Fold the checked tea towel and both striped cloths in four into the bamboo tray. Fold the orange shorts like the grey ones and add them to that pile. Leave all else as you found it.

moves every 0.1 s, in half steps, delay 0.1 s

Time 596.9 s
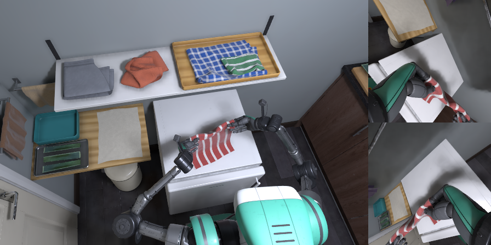C562 R567777396407536487518570569000t515539625i522550625m504549626r487547621l472549609e658796343 L524777375568536563565430470000t515461625i522449626m504452626r488453622l472451609e454774280

R489522523 L489524523
R489524523 L491524522
R489524523500500500500 L489524523
R491524522 L489524523
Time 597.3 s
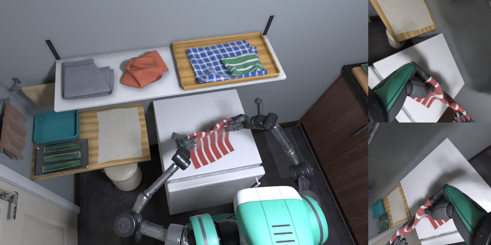C562 R564782401407536488518570569000t515539625i522550625m504549626r487547621l472549609e655798343 L521782380568536563565430470000t515461625i522449626m504452626r488453622l472451609e455776281

R491524522 L489524523
R490524520 L491524522
R488524521 L489524523
R489522523 L488524521
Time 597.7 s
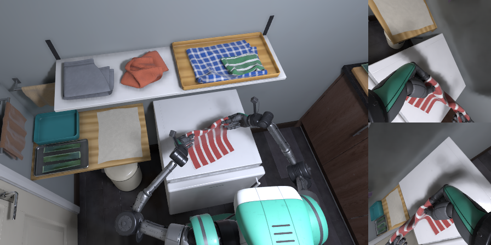C562 R562788406408536487518570569000t515539625i522550625m504549626r487547621l472549609e652799343 L519788386569536563565430470000t515461625i522449626m504452626r488453622l472451609e456779282

R491524522 L488524521
R491524522 L489524523
R489524523499500498500 L491524522499500498500
R489522523497500499500 L489524523497500499500
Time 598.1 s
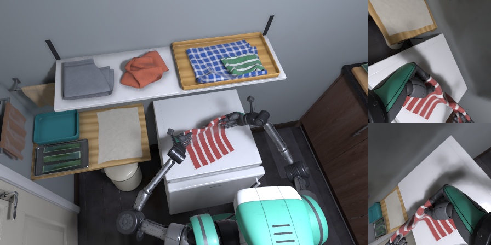C562 R560793411408536487518570569000t515539625i522550625m504549626r487547621l472549609e649800344 L516793391569536563564430470000t515461625i522449626m504452626r488453622l472451609e457781284

R489522523 L489526523
R488524521 L491524522497500499500e504504509
R490524520497500499500 L490524520
R491520518 L489520519
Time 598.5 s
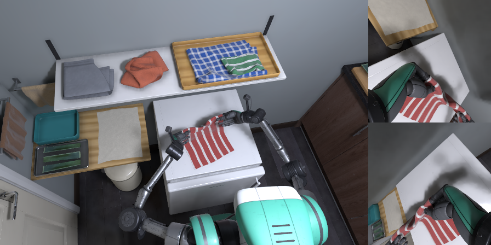C562 R558798416408536486518571568000t515539625i522550625m504549626r487547621l472549609e647799345 L515798395569536563564429471000t515461625i522449626m504452626r488453622l472451609e458783285

R494518516 L492518515
R495514513499502498500 L494512512497500499500
R497508508 L497508508
R497502504 L497504504
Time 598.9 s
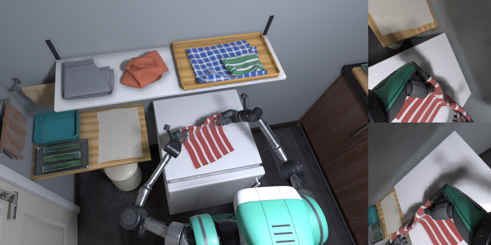C562 R556802419408537486518572567000t515539625i522550625m504549626r487547621l472549609e644799346 L513802398569537562563428472000t515461625i522449626m504452626r488453622l472451609e459784287

hold
hold
hold
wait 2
R503502496 L503500496
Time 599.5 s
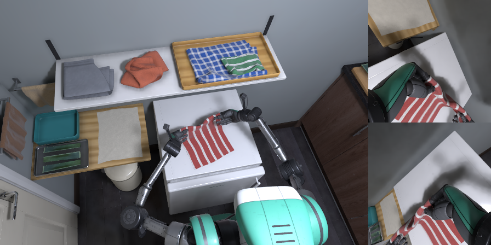C562 R556802420408537486519572567000t515539625i522550625m504549626r487547621l472549609e643799346 L512803399569537562563428472000t515461625i522449626m504452626r488453622l472451609e459784287

R505504493497500499500 L505502493497498499500
R510506489495498498500 L510506489495498498500
R514508487492498497500 L513508485494500496500
R516512483491498495500 L515512481491500495500
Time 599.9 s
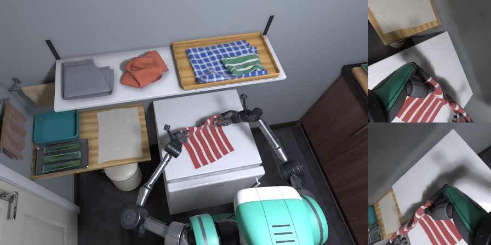C562 R557803418409537485519573565000t515539625i522550625m504549626r487547621l472549609e644799345 L514804397569538562563427474000t515461625i522449626m504452626r488453622l472451609e459784287

R517514481491500495500 L516512479491500495500
R518516478489500496500 L518514478491500495500
R517516476489498496500 L517516476491500495500
R517516476490498494500 L517516476491500495500
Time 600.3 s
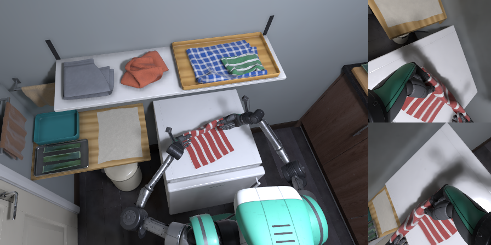C562 R561807414410539482521577560000t515539625i522550625m504549626r487547621l472549609e647800344 L517807393570539559560423479000t515461625i522449626m504452626r488453622l472451609e459785286

R516516477491500495500 L516518479491500495500
R516518479491500495500 L516518479489500496500
R515518480491498495500 L517518476489500496500
R516518477491498495500 L516518477491500495500
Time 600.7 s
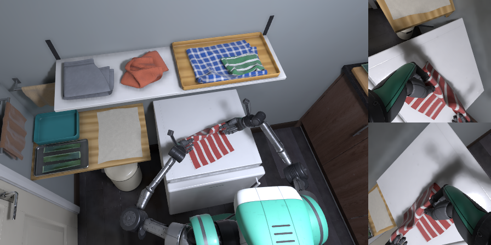C562 R564810409411541479524580555000t515539625i522550625m504549626r487547621l472549609e650802342 L521810388571541557558420485000t515461625i522449626m504452626r488453622l472451609e459785285

R516518477491500495500 L514518478491500495500
R514518478491500495500 L514518478491500495500
R514520478491498495500 L516520477491500495500
R514520478491498495500 L514520478491500495500
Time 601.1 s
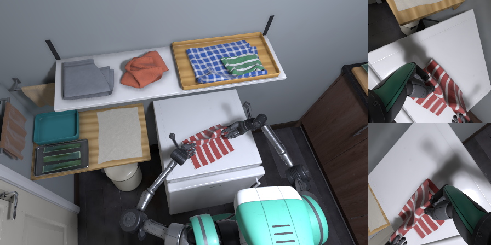C562 R567815404413542476526583550000t515539625i522550625m504549626r487547621l472549609e652803340 L524814383573542554555417490000t515461625i522449626m504452626r488453622l472451609e459786284

R515520480488500494500 L514520478491500495500
R513520480488500494500 L514520478489500496500
R512522479489498496500 L514520478489500496500
R512522479491498495500 L514520478490500494500e498498496
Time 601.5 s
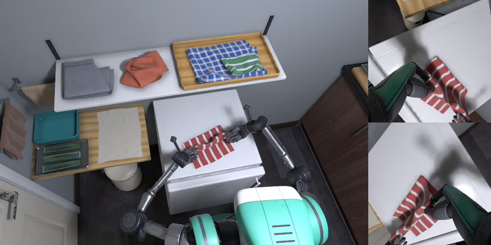C562 R570819400414543472529585543000t515539625i522550625m504549626r487547621l472549609e654805339 L527819378574544552553415496000t515461625i522449626m504452626r488453622l472451609e459787283

R512520479491500495500e514502493 L512520479490498494500
R512520479490500494500 L512520479491498495500
R512520479491500495500 L511520477492500497500
R510518480492500497500 L508518480492502497500
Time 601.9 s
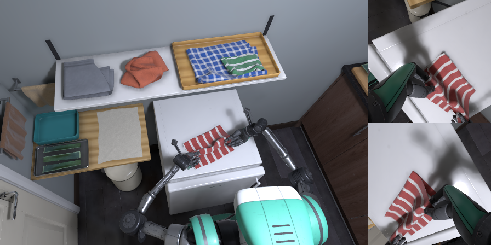C562 R573824395416544469532587538000t515539625i522550625m504549626r487547621l472549609e657805337 L530823374575544549549413502000t515461625i522449626m504452626r488453622l472451609e458787282

R507514483495500498500 L507514483494500496500
R506510488496500497500 L506510488495500498500
R505508491 L505508491
R502504495497500499500
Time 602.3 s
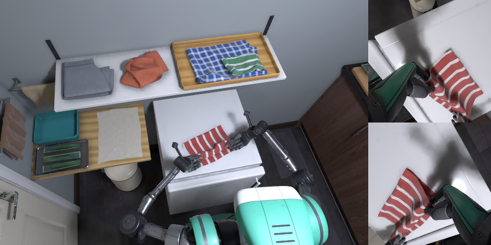C562 R574827392416545468534588535000t515539625i522550625m504549626r487547621l472549609e659807335 L531826371576545547548412506000t515461625i522449626m504452626r488453622l472451609e458788281

hold
R500498500
hold
hold
L502500495
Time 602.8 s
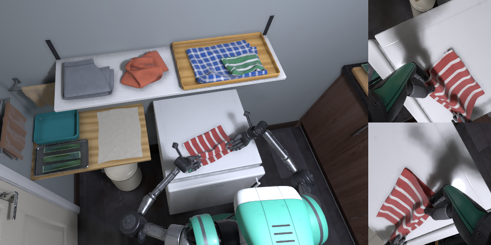C562 R574827391417544467534588534000t515539625i522550625m504549626r487547621l472549609e659807335 L531827370576545547548412506000t515461625i522449626m504452626r488453622l472451609e458788281

R501500497 L505500491
R502500495 L504500489
L504498489
L503498492
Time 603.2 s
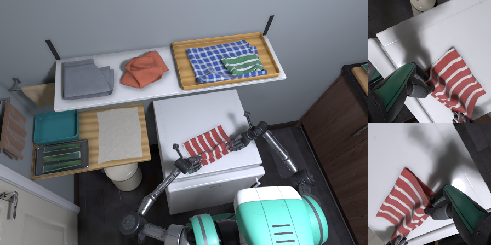C562 R575827391417544467534588534000t515539625i522550625m504549626r487547621l472549609e659807335 L532827369576545547548412506000t515461625i522449626m504452626r488453622l472451609e458788280

hold
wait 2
Rt500510496i498496498m500500498r500503501l500503500 Lt501491497i499505499m500500499r500496500l500496500
Rt500499499i499507501m500509500r500511501l501507500 Lt500501499i499495500m500491500r500492500l499491501
Rt500490499i499510499m500513500r500515500l499518501 Lt500510499i499492499m500483500r499483500l499485500
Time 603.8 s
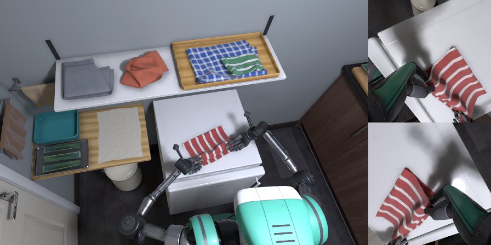C562 R575827391417544467534588534000t515539625i522550625m504549626r487548621l472549609e659807335 L532827368576545547548412506000t515461625i522449626m504452626r488453622l472451609e458788279

Rt501489500i500517501m501513500l499515500 Lt500511500i499485500m500484500r500487500l500485500
Rt500489500i500514500m501510500r500509500l500507500 Lt500510500i500485500m500489500r500491500
Rt500495500i500509500m500506500r500506500l501505499 Li500491500r500494500l501494499
Lr500496500
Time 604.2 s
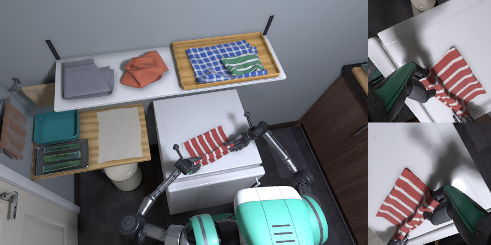C562 R575827391417544467534588534021t515528625i521564626m504564625r487563621l472565610e659807335 L532827368576545547548412506021t515471625i521436626m504435626r487437622l472434610e458788279

hold
Ll500499500
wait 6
R503498496 L501500497
R505498496 L500500496
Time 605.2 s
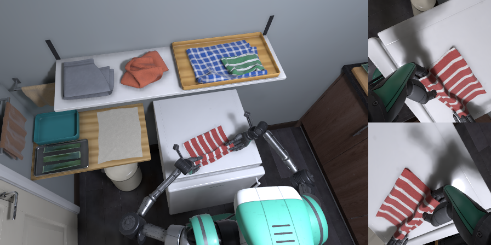C562 R575827391417544467534588534025t515527625i521567626m504567626r487567621l473569609e659807335 L532827368576545547548412506025t515473624i521433626m504433626r487433622l472431609e458788279

R506500495 L500500491
R508500494 L499498489
R512498492 L498498487
R514498491 L498498486
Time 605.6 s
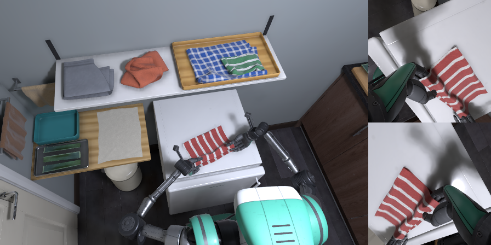C562 R576827390417544467534588534025t515527625i521567626m504567626r487567621l473569609e660807334 L532827366576545547548412506025t515473624i521433626m504433626r487433622l472431609e457787278

R514498493 L497500484
R514500493 L495500485
R515500495 L495498485
R515498495 L492498484
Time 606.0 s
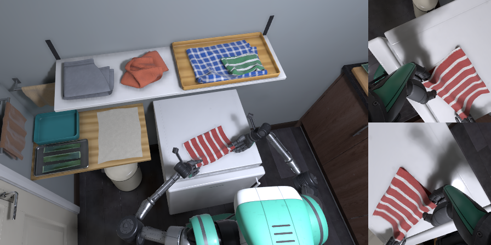C562 R579827388417544467534588534025t515527625i521567626m504567626r487567621l473569609e663807332 L531827363576545547548412506025t515473624i521433626m504433626r487433622l472431609e456785275

R516496497 L492498484
R516498497 L491498486
R518498500 L491498486
R519498502 L489498486
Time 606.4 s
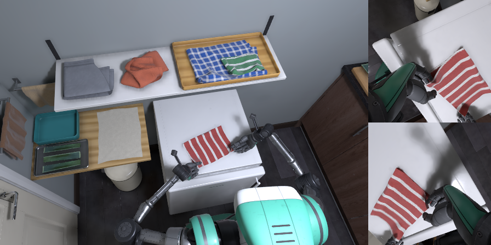C562 R582826387417544467534588534025t515527625i521567626m504567626r487567621l473569609e666807331 L530826360576545547548412506025t515473624i521433626m504433626r487433622l472431609e455783272

R521496503 L488496484
R523494502 L486494485
R524492504 L484492485
R524490504 L483490484
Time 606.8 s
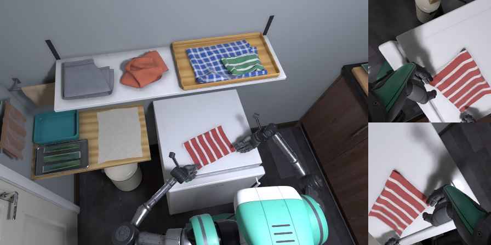C562 R587826388417544467534588534025t515527625i521567626m504567626r487567621l473569609e668806330 L527826357576545547548412506025t515473624i521433626m504433626r487433622l472431609e453779268

R522490505 L482490486
R520488504502500499500 L483490488
R512488503503500496500 L485488492500504504500
R507488501503500492500 L487486495498508510500
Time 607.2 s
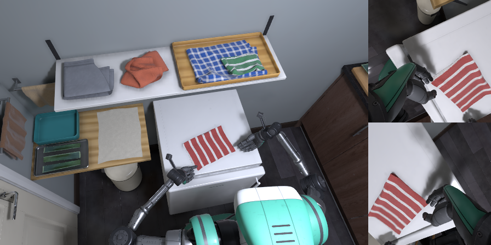C562 R591824389417545468534588534025t515527625i521567626m504567626r487567621l473569609e671805329 L523824354576545547548412506025t515473624i521433626m504433626r487433622l472431609e452774264

R503486501505500487500 L488482499496512520500
R500482504509500482500 L490480503493516528500
R499480507511500481500 L491476504494518529500
R499478507508500480500 L490474507495518531500
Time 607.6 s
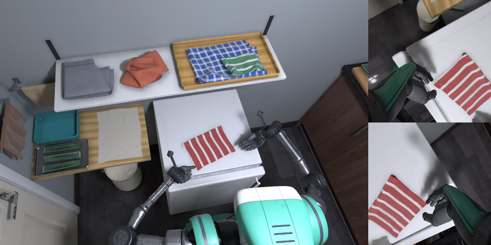C562 R592821390422555470543582538025t515527625i521567626m504567626r487567621l473569609e670802332 L521820353572558538561421503025t515473624i521433626m504433626r487433622l472431609e453776268

R497476508508500480500 L490472507495518531500
R495476509510500480500 L493472508495520531500
R495476509510500480500e492470526 L494472510494520529500
R497476508508500480500e500458527 L494472510492518530500
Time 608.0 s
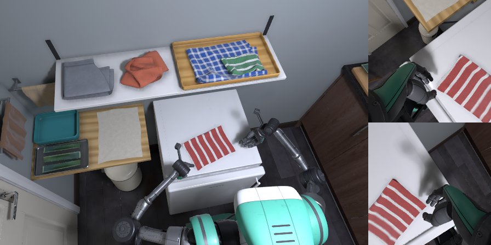C562 R592817392429566474553573543025t515527625i521567626m504567626r487567621l473569609e668799336 L518816354563572528576435497025t515473624i521433626m504433626r487433622l472431609e454779276

R498478510508500480500e500456527 L494474510493518532500
R496478511508500480500e496458524 L494474512495518531500e516494552
R495480509510500480500e493458523 L496476511494518529500e515484548
R496480506511500481500e494458520 L497478512494518529500e514474547
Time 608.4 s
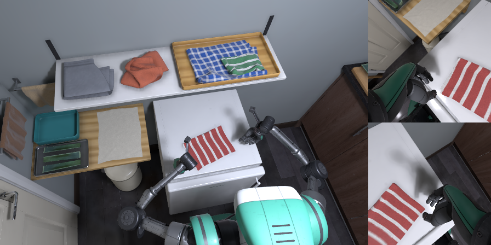C562 R592813394440577478562562547025t515527625i521567626m504567626r487567621l473569609e667790342 L516811356548586516587453489025t515473624i521433626m504433626r487433622l472431609e458779288

R495484504509500482500e493462519 L497482512495518531500e515472546
R496486506508500480500e492462520 L498484514495520531500e516468541
R497490504508500480500e491462518 L500488513496520529500e513468536
R497492499509498482500e493466512 L500494513496522524500e510468526
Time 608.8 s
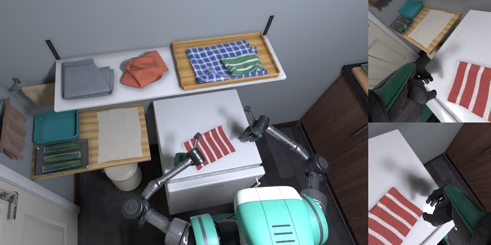C562 R591810396453587485571547552025t515527625i521567626m504567626r487567621l473569609e665780347 L515807359527596506594475476025t515473624i521433626m504433626r487433622l472431609e461772299

R496494497511498486500e495472509 L498496514501526515500e501470506
R494496496513496489500 L498496514506532508500e489472487
R490498494511496490500e496484506 L498498514506534504500e486482480
R488496493511496490500e495480507 L497498517505534502500
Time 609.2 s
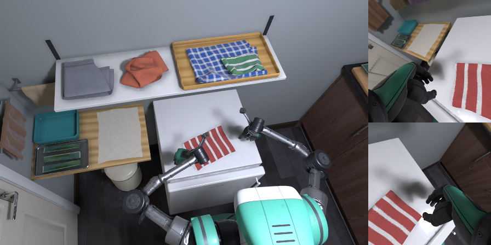C562 R591809396461592490574537556025t515527625i521567626m504567626r487567621l473569609e664776348 L514806361518598503590484460025t515473624i521433626m504433626r487433622l472431609e461767299

R488496493511496490500e495478507 L496498520505534502500
R487498491511496490500e490484507 L497500521508534503500
R483498488511496490500e488484508 L498498523508534503500
R480498487511496490500e482486509 L500498522505534502500
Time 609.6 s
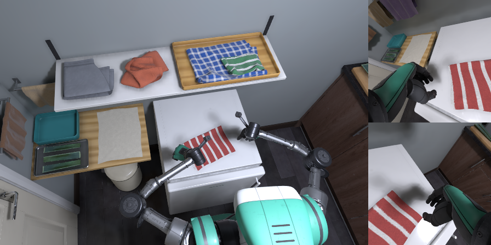C562 R589809394468595497575527560025t515527625i521567626m504567626r487567621l473569609e663772350 L513806366517599502578488438025t515473624i521433626m504433626r487433622l472431609e459766295

R480498487511496490500e482484509 L499498525505534502500
R478496486511496490500e480482510 L498498528506534504500e493508486
R477500484511496490500e478482510 L498500528506534504500
R474498484511496490500e477482511 L501500529507534501500
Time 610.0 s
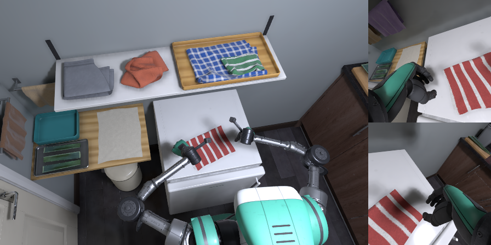C562 R585808392475597504575517564025t515527625i521567626m504567626r487567621l473569609e659768351 L513806371515599502560492420025t515473624i521433626m504433626r487433622l472431609e458766293

R476498483511496490500e474476510 L501498530507534501500
R475500481511496490500e476472510 L501498530506534504500
R479500484509496491500e475472508 L501498526505530502500
R481500485508498494500e477480507 L501500521505524502500
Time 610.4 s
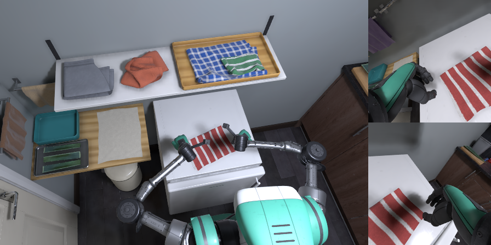C562 R580808389482598511574506568025t515527625i521567626m504567626r487567621l473569609e654764354 L513806377514599502538497408025t515473624i521433626m504433626r487433622l472431609e457767291

R486498489505498496500e482482504 L500498518504518500500
R489500492503498496500e484484503 L502500513503514501500
L502498508
hold
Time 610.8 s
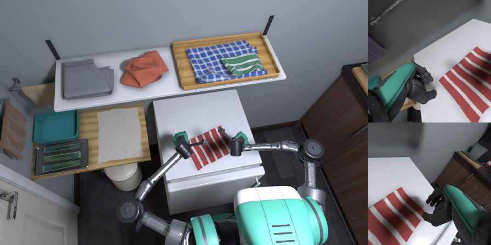C562 R577808386486598515573500569025t515527625i521567626m504567626r487567621l473569609e650759355 L513806381513599503524499403025t515473624i521433626m504433626r487433622l472431609e457767291

R502498499
hold
hold
hold
R499500498t500496500i500505500m500505500r500505500l500505500 L501500502500504500500t500505500i500495500m500495500r500495500l500495500
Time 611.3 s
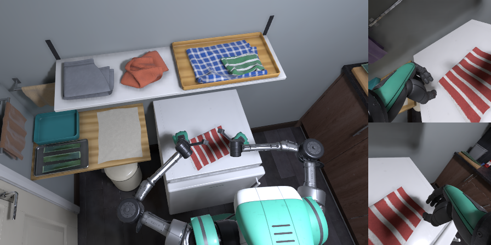C562 R577808386486598515572500569025t515527625i521567626m504567626r487567621l473569609e650759355 L513806382513599503524500403025t515473624i521433626m504433626r487433622l472431609e457767291

R498500496t500490500i500510500m500510500r500510500l500510500e496486500 L501500506500510500500t500510500i500490500m500490500r500489500l500490500
R497502495502502499500t500485500i500515500m500515500r500515500l500514500e496480500 L501500511502514499500t500515500i500485500m500485500r500485500l500485500
R497500493t500483500i500517500m500517500r500517500l500517500e494482501 L502500514502518499500t500517500i500483500m500483500r500483500l500483500
R496502491t500482500i500517500m500517500r500517500l500516498e494486501 L504500518502522499500t500518500i500482500m500482500r500483500l500484498
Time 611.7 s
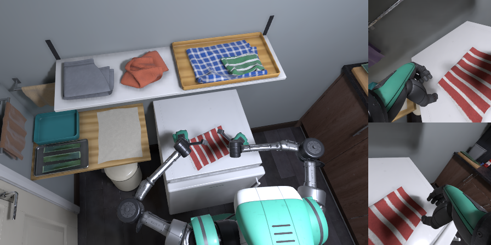C562 R576809385486598516573499568049t515515625i521579626m504579626r487579622l472581609e649757355 L513806383514599502516500401049t515485625i521421626m504421626r487420622l472418609e457767291

R495504489t500485500i500514500m500515500r500515500l500512497e496484500 L506500522502528499500t500515500i500485500m500485500r500485500l500488497
R493504490503502501500l500507497e491484500 L507500523502530499500
R493504490l500504498e489488501 L509502522502528499500i500497499
R493506490e489488501 L509504522502528499500
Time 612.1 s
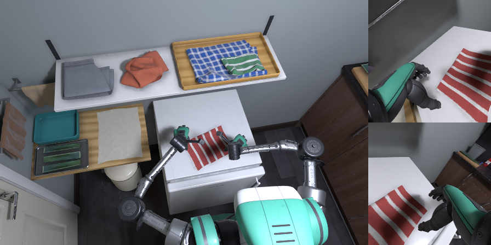C562 R575809383486598517574499568083t515498625i521595626m504596626r487596622l472596607e647754355 L515806388514599500496501400083t515502625i521404626m504404626r487403622l472405607e458768293

R491506491500502500500e489486501 L509502522502528499500
R491506491e485488501 L512502521501530497500
R491506491502502499500e485488501 L513504518501530497500
R492506493 L513504518502530499500
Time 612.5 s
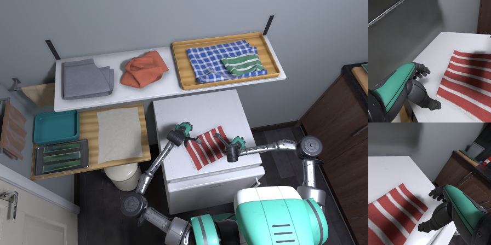C562 R573811382486597518574498567084t515498625i521596626m504597626r487597622l473594607e645751355 L517807392516599497475501403084t515503625i521404625m504403626r487403622l472404607e460769297

R490506494502502499500 L512502516502528499500
R490508494 L516506515502528499500
R488508494503502501500 L516506515502528499500
R488508493 L517506512502530499500
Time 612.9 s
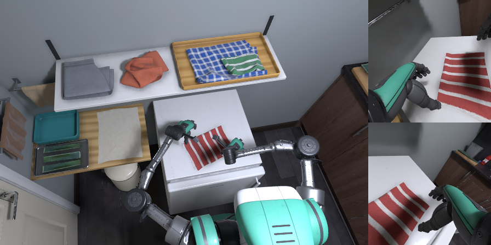C562 R571812380487597519575497566084t515498625i521596626m504597626r487597622l473594607e642751355 L520808396515599495455503411084t515503625i521404625m504403626r487403622l472404607e463771302

R488508493 L517504512502530499500
R487508495500502500500 L518506509502528499500
R487508495502502499500 L520506508500528500500
R485508496 L523508507500530500500
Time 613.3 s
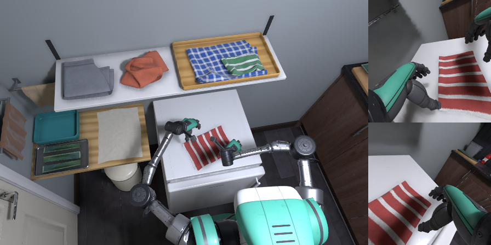C562 R568814379487597520576497565084t515498625i521596626m504597626r487597622l473594607e638752356 L524809398515599493437504422084t515503625i521404625m504403626r487403622l472404607e467773307

R484510499500502500500 L526508508500532500500
R481512498500502500500 L529512508500532500500
R479512497 L533514508500532500500
R479512497 L536516509502530499500
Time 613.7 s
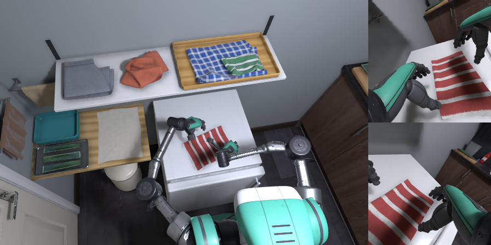C562 R565816379488597521577496564084t515498625i521596626m504597626r487597622l473594607e634754356 L529812400513599489421504439084t515503625i521404625m504403626r487403622l472404607e473775313

R478512500500502500500 L536516509502530499500
R478514500 L535518508500532500500
R478514500502502499500 L535520508499532498500
R479514499e475502499 L532520507500532500500
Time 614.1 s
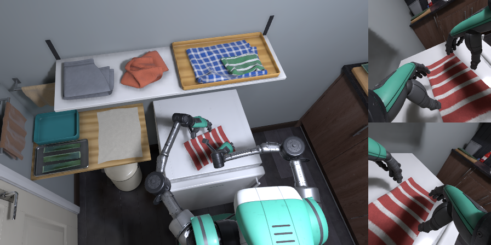C562 R560819379488597521577496563084t515498625i521596626m504597626r487597622l473594607e629756356 L536815401511599487409504458084t515503625i521404625m504403626r487403622l472404607e482776321

R482514500500502500500 L528520507500532500500
R487514500500502500500 L520520506500532500500
R491514500 L516520506500528500500
R494514501 L511520504500518500500
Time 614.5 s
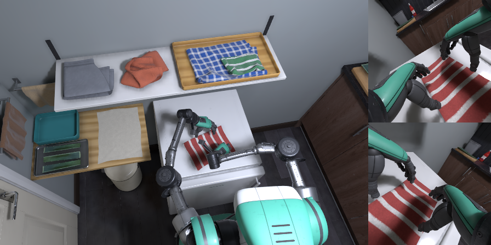C562 R557823379489597522578495562084t515498625i521596626m504597626r487597622l473594607e624757356 L542820403508598485402505480084t515503625i521404625m504403626r487403622l472404607e494777327

R496514500 L507518501
R496516500 L504520500
R497516499 L503520501
R498516501 L503522501
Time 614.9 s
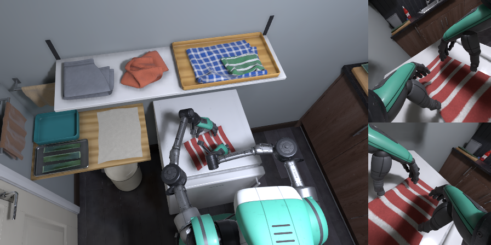C562 R556826379489597522578495562084t515498625i521596626m504597626r487597622l473594607e622759356 L543824403507598484401505486084t515503625i521404625m504403626r487403622l472404607e500777330

R498516501 L503522501e503502501
R498516501 L504522498e503502501
R500516500 L502520499
R500514500 L502518499
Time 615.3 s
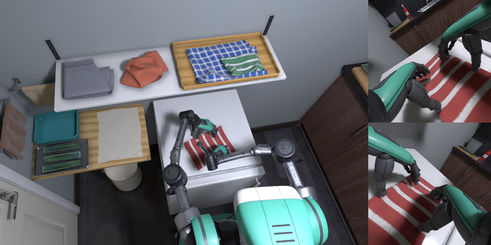C562 R555829379489597522578495562084t515498625i521596626m504597626r487597622l473594607e622761356 L544829403507598484401505486084t515503625i521404625m504403626r487403622l472404607e501778330

R499514498 L500516500
R500510500 L500510500
R500506500 L500508500
hold
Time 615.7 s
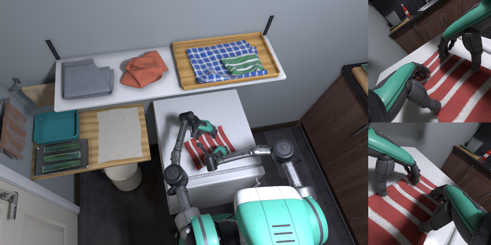C562 R555832379489597522578495562084t515498625i521596626m504597626r487597622l473594607e621763356 L544832403507598484401505486084t515503625i521404625m504403626r487403622l472404607e502779330

hold
hold
R500500500 L500502500
R500504500 L502504499
R500506500 L501506497
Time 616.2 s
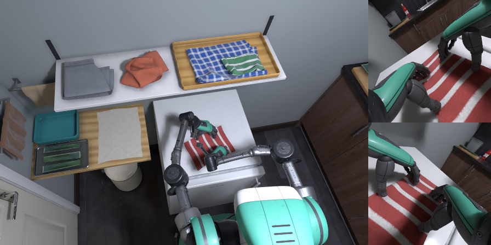C562 R555832379489597522578495562084t515498625i521596626m504597626r487597622l473594607e621763356 L544833403507598484401505486084t515503625i521404625m504403626r487403622l472404607e502780330

R498506501 L501508497
R498506501 L499508498
R498506501 L502508499
R501506502
